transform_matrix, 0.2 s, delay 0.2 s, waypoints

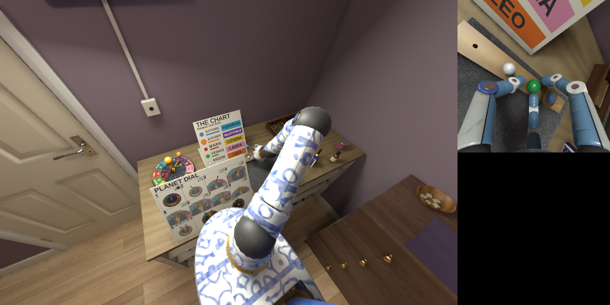R 468 -358 51, 55 -22 -81, 4 -96 29, 31, tips 0 -24 146, 21 12 147, -20 12 146. Base. Camera 8 112 809, 56 -33 -76, -50 -87 0
matrix: 0.832 0.045 0.552 0.468 0.194 -0.957 -0.215 -0.358 0.519 0.287 -0.805 0.051; gripper: 0.031; thumb: 0.000 -0.024 0.146; index: 0.021 0.012 0.147; middle: -0.020 0.012 0.146
base: 0.000 0.000 0.000

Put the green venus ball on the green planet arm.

matrix: 0.836 0.049 0.547 0.469 0.198 -0.956 -0.216 -0.359 0.513 0.288 -0.809 0.049; gripper: 0.025; thumb: 0.000 -0.020 0.146; index: 0.017 0.010 0.147; middle: -0.017 0.010 0.146
